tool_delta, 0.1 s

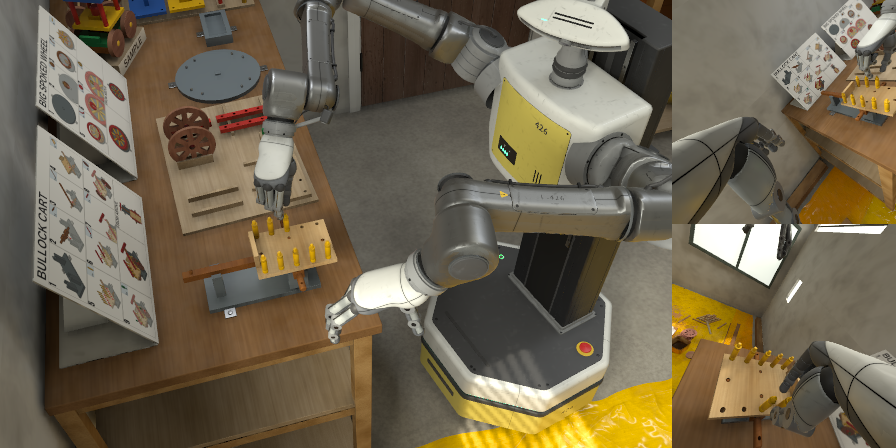R -141 1013 962, -1 100 -6, -26 -6 -96, 12, tips 15 31 134, 16 70 136, 7 48 77, -11 44 71. L 33 881 591, 0 100 0, 100 0 -5, 104, tips 9 10 133, 25 -112 135, 7 -113 135, -11 -113 131. Base. Camera 1174, -3 74 67, 100 3 0

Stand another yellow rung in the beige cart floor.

R484468472500500500499t500500500i500500500m500500501 L500500500
